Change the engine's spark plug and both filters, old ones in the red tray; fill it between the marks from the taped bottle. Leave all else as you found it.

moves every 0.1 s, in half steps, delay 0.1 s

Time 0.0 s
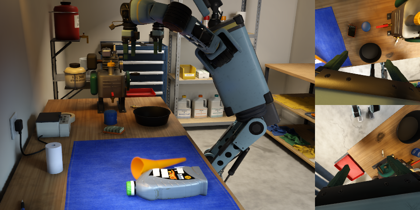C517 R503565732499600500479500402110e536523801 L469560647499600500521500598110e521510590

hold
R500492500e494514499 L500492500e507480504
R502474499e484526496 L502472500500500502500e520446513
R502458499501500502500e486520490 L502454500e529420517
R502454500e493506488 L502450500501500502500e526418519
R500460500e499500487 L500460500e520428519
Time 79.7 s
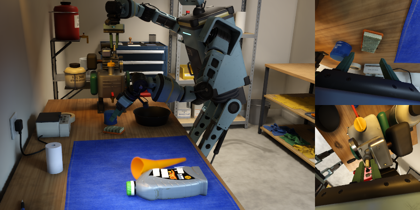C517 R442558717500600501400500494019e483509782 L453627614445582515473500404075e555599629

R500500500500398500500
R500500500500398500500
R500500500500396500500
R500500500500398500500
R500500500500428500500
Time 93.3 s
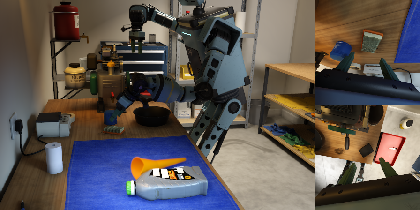C517 R470567752500600500437500578068e483510829 L453626614445582515473500404075e555599629

R426446491500432500500
R419454487500432500500
R413462486500432500500
R407474486500432502500
R396484486500432502500e490506436
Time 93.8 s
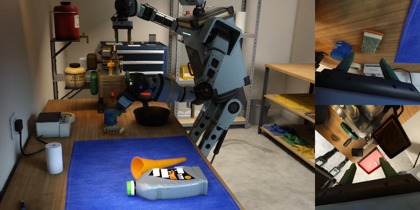C517 R448553749501600500403501525068e481510820 L453626614445582515473500404075e555599629

R405492486500440502500
R421500487500452502500
R448504492501470502500
R476504496
hold
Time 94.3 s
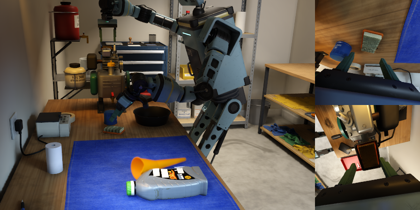C517 R428552746501600500402501482068e478513803 L453626614445582515473500404075e555599629

R500500502500500502500
hold
R500500500
R501510496
R499524494
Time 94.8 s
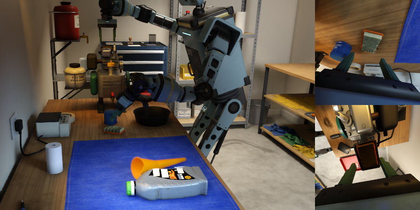C517 R428552746500600500402500482068e478513803 L453626614445582515473500404075e555599629

R498532491
R499530494
R501526496
R500520500
R500514500
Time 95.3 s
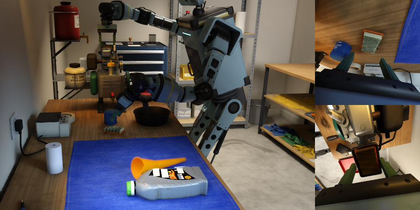C517 R428560745500600500402500482068e477516803 L453626614445582515473500404075e555599629

hold
hold
R500502500500500500497
hold
R500502500500500500497
hold
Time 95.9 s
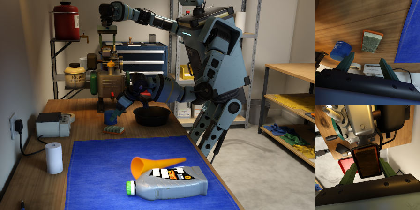C517 R428561745500600500402500482065e477517804 L453626614445582515473500404075e555599629

R500502500500500500497
hold
R500502500500500500497
hold
R500502500500500500497
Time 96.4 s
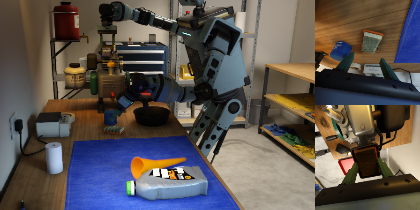C517 R428561745500600500402500482056e477517804 L453626614445582515473500404075e555599629

hold
R500502500500500500497
hold
hold
hold
L502520499
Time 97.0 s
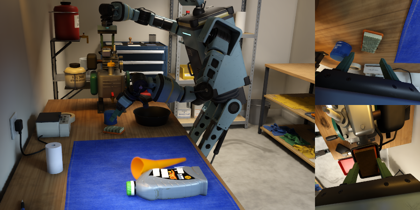C517 R428561745500600500402500482051e477517804 L453626614445582515473500404075e555599629

L503540497500498500500
L505548497
L503542497500498502500
L502534499
L502524499
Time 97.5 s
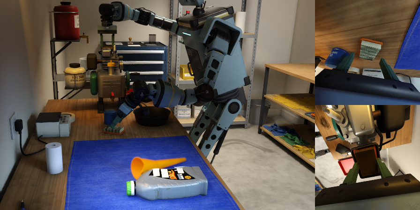C517 R428561745500600500402500482051e477517804 L454635614445582515474500403075e556601631

L500512500
hold
hold
L500500500500500500497
L500500500500500500496
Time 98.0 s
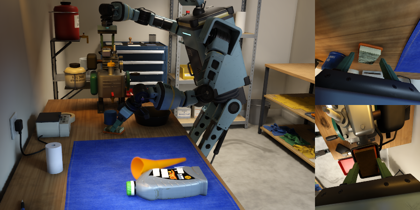C517 R428561745500600500402500482051e477517804 L454639613445582514475500403075e557602632

hold
L500500500500500500497
hold
L500500500500500500497
hold
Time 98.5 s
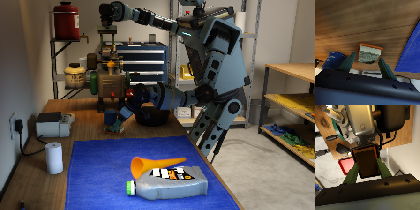C517 R428561745500600500402500482051e477517804 L454639613444582514475500403065e557602632

L500500500500500500497
hold
L500500500500500500497
hold
L500500500500500500497
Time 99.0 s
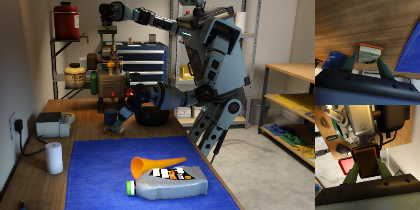C517 R428561745500600500402500482051e477517804 L454639613444582514475500403059e557602632

hold
L500500500500500500497
hold
L500500500500500500497
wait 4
R498488500 L498486500
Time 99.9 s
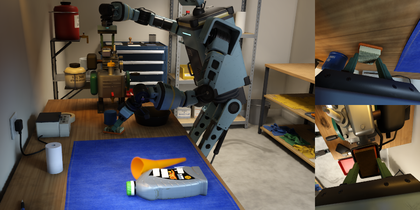C517 R428561745500600500402500482051e477517804 L454639613444582514475500403051e557602632

R500472500 L498470500
R507452506 L497446503500500502500
R519446517 L497430512499498506500
R544458541 L490410524494498517500
R567482563 L486400540490498526500e516504500
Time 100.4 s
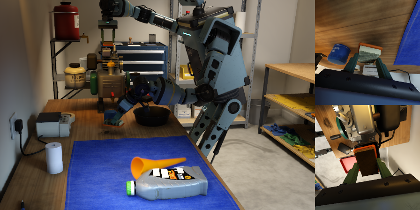C517 R430552746500600500402500482051e478513805 L454628614443581514475499403051e557601631

R577508574 L482390551487498530500
R577532574500500498500 L478386557486498532500e490522535
R572558568 L478390558488498532500e464540576
R567572563 L479390561486498532500e450538591
R562582558 L479390563485498529500e442524587
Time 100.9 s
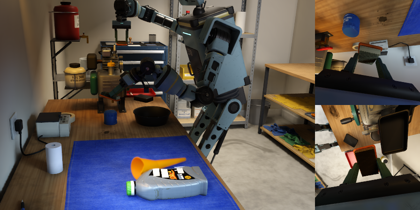C517 R449556764499600500402499482051e483514833 L449598628422563504480481404051e555606639

R557588553 L480392565485498527500e440510580
R553592547 L480396569486498525500e440500570
R550596543 L479398571484500523500e444488553
R546598542 L480402575485502519500e439482559
R542598539 L479402579486504517500e437472557
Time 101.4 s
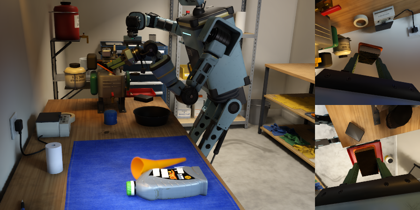C517 R464581779500600500402500482051e489525852 L444569646409542495488464408051e540608659

R540602538 L480412586487504513500e441466540
R539602536 L479412588486506509500e442458527
R537604533 L478424591486508505500e442452527
R535604533 L479428598487512503500e444448530
R533606533 L477440606486516497500e443444534
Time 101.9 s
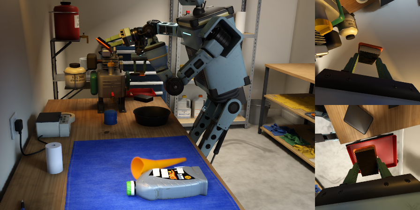C517 R475609789500600500402500482051e496538861 L438545670405531495489451414051e523598670

R530602530 L478448612486520489500e444434538
R526586522 L478464618488526481500e449430543
R517562516 L477478622492534473500e453426544
R510534511 L481498617494540464500e457426535
L485508614498546458500e463422534
